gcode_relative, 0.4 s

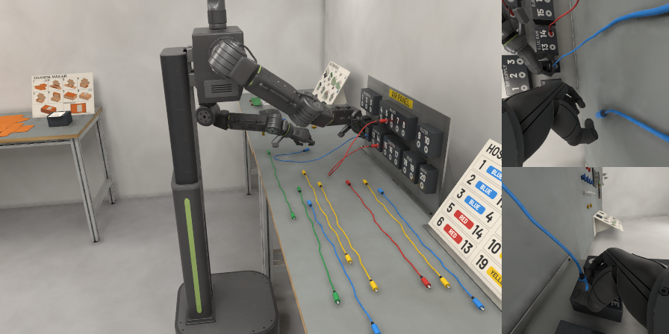R 635 113 92, 66 8 -75, -5 100 6, 3, tips 17 27 91, 15 48 92, 6 38 53, -8 36 47, -19 35 42. L 413 226 32, 41 60 -69, -86 51 -7, 13, tips 14 -21 90, 14 -58 91, 5 -37 62, -9 -33 55, -18 -33 50. Base. Camera 16 -1562 687, 7 92 -38, 99 -10 -5

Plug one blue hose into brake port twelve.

T1 G91 G1 X0.0 Y0.0 Z0.0 A0.0 B0.0 C0.0 S0.0
T2 G91 G1 X-0.4 Y0.4 Z8.5 A0.0 B0.0 C0.0 S13.8
